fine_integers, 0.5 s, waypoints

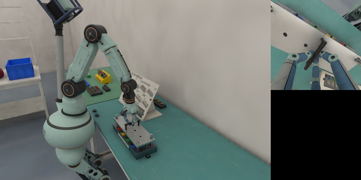R 244 -277 119, 3 -2 -100, 0 100 -2, 0, tips 0 -12 145, 6 2 145, -4 2 146. Base. Camera -199 -1156 765, 44 81 -39, 88 -48 -2
24370,-27693,11932,24,31097,-342,0,0,-1242,14498,561,196,14527,-395,198,14577,0,0,0

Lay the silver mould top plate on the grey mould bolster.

24374,-27697,11931,18,31099,-374,3632,0,-2888,14703,2197,1318,14676,-2205,1326,14613,5,0,0
